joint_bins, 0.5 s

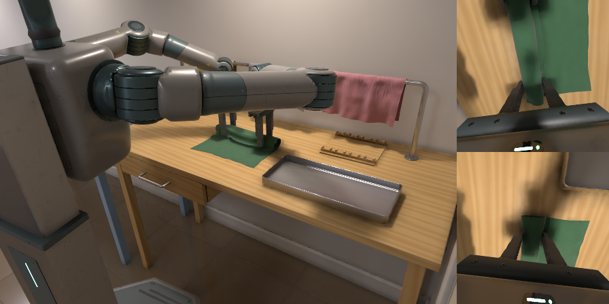R joints 79 45 -90 97 81 -83 -26, 623 -276 828, 0 0 -100, -98 20 0, 49. L joints 96 -6 -122 65 -69 64 -38, 660 -96 829, 0 0 -100, -98 21 0, 49. Torso joints 681. Base. Camera -428 -751 1419, 75 46 -48, 48 -87 -8

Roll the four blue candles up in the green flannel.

126 128 128 127 126 130 128 98 126 128 127 128 127 127 128 97 128 128 128 128
